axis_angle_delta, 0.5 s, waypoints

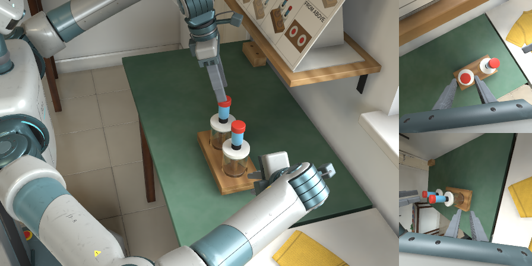R 580 -344 944, 0 71 -71, 1 -71 -71, 26. L 583 -71 1017, 26 -9 -96, -33 -94 0, 54. Base. Camera 251 -992 1720, 21 72 -66, 96 -27 1

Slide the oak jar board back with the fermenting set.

right position: -1.5 0.4 -0.8; rotation: -0.80 -0.59 -0.07 3.6; gripper: 3.1
left position: -0.5 2.4 0.1; rotation: 0.14 0.19 0.97 0.8
base: 0.0 0.0 0.0
